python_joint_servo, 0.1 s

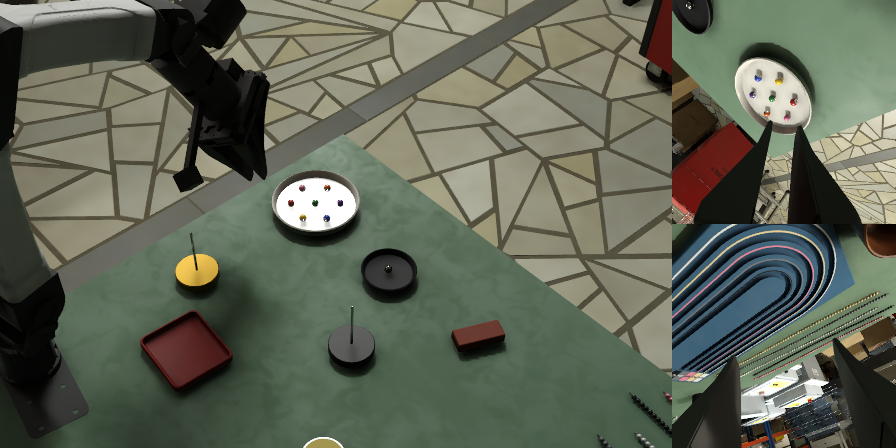R joints -8 -28 129 44 83 11, 316 -307 130, 59 3 -81, 22 95 20, 75. L joints -21 1 113 42 71 22, 395 353 101, 49 -16 -86, -52 73 -44, 19. Camera 27 -423 898, 37 58 -72, 85 -53 0
right.servo_j([-0.135, -0.487, 2.244, 0.760, 1.456, 0.196])
right.gripper.move(0.075)
left.servo_j([-0.371, 0.011, 1.970, 0.726, 1.238, 0.392])
left.gripper.move(0.019)

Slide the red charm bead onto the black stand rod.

left.servo_j([-0.326, 0.064, 1.930, 0.706, 1.287, 0.184])
